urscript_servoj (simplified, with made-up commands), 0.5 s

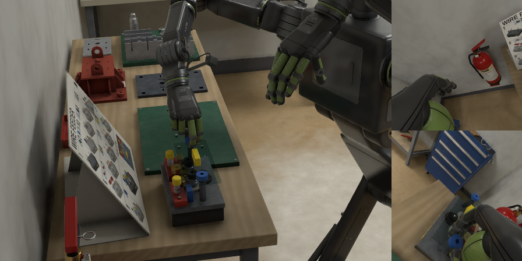R joints 114 62 -124 116 -63 42 142, 406 -185 990, 1 1 -100, 26 97 1, 17, tips 10 31 123, 24 60 124, 7 65 126, -10 43 56, -22 42 51. L joints 128 54 -80 113 95 -100 60, 403 210 1278, 0 0 -100, -100 0 0, 96, tips 15 12 123, 21 -106 124, 4 -106 125, -13 -107 122, -28 -104 102. Torso joints 448. Base. Camera 1109 1028 1766, -45 -76 -47, -85 53 -4
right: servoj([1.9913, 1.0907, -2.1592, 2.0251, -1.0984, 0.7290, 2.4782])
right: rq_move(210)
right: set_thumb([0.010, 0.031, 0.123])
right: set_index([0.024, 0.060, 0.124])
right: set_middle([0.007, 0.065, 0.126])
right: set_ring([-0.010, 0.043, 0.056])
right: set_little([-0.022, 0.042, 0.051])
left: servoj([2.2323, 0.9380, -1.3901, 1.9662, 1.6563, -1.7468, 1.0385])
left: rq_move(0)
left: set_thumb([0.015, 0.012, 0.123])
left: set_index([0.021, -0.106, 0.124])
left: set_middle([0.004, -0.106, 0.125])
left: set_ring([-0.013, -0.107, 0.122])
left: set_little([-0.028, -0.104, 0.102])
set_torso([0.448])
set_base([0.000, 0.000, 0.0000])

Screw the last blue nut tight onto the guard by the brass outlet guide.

right: servoj([1.9941, 1.0883, -2.1583, 2.0222, -1.1018, 0.7297, 2.4801])
right: rq_move(184)
right: set_thumb([0.010, 0.025, 0.124])
right: set_index([0.025, 0.066, 0.125])
right: set_middle([0.007, 0.071, 0.126])
right: set_ring([-0.010, 0.043, 0.057])
right: set_little([-0.021, 0.042, 0.051])
set_base([0.000, 0.000, -0.0001])
